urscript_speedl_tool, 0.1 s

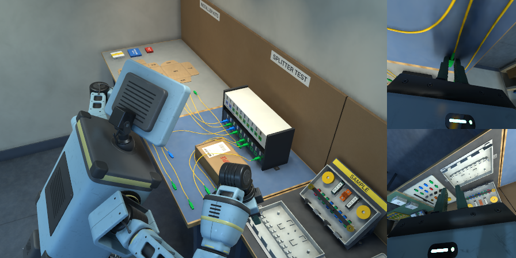R 196 878 698, 38 92 5, -11 -1 99, 19. L -213 1134 1484, -16 89 42, -93 0 -36, 14. Base. Camera 1149, 0 61 80, 100 0 0

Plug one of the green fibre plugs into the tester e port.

speedl(in_tool([0.000, 0.000, 0.000, 0.00, 0.00, 0.00]), a=5) # right
rq_move(210) # right
speedl(in_tool([0.003, -0.006, -0.001, 0.03, -0.04, -0.02]), a=5) # left
rq_move(255) # left
set_base([0.000, 0.000, 0.00])
